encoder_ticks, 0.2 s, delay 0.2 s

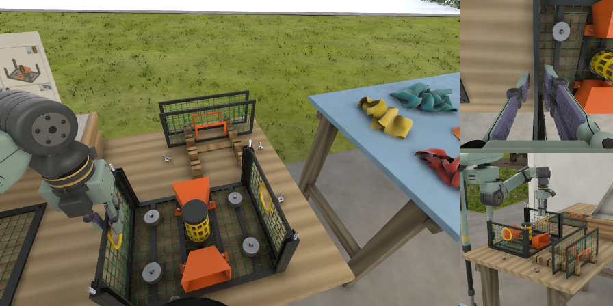R joints -87 103 67 132 65 98 -40, 532 98 145, 0 1 -100, -16 -99 -1, 21. Torso joints 617. Base. Head -24 44. Camera 231 -33 550, 66 -29 -69, -41 -91 0
1058,3219,2812,3552,2792,3160,1592,21,617,0,0,2048,1774,2547

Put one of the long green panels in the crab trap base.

1059,3225,2800,3545,2780,3166,1594,24,617,0,0,2048,1773,2547
